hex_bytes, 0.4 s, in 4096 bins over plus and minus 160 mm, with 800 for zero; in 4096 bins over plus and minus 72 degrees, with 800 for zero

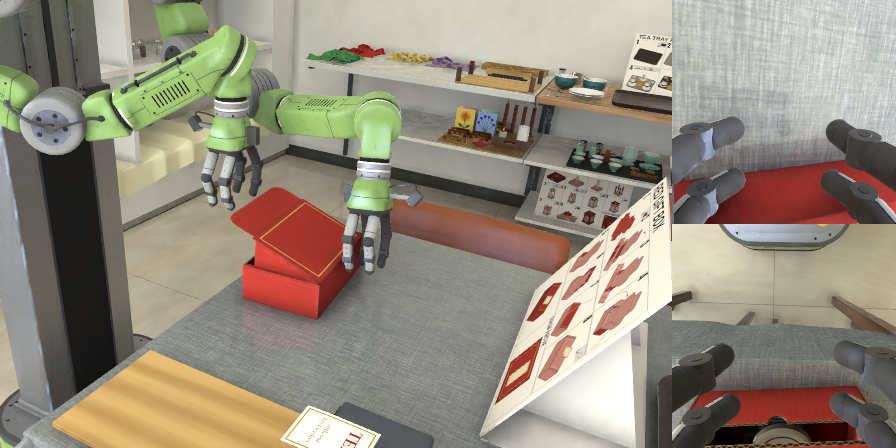R -164 416 1003, 1 100 0, 40 0 92, 60, tips 19 -38 147, 18 38 147, -18 38 147, -18 -37 146. L 86 494 912, -1 96 -29, -38 -27 -89, 50, tips 18 33 146, 18 -32 147, -18 -33 146, -18 33 147. Base. Camera 551, 3 42 91, 100 -6 0

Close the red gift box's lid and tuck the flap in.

80E8098EC7FD86B7FF85A8008008008008008008008008008008008008057FE8048008008009A2800800800800800800800800800800800800800800800
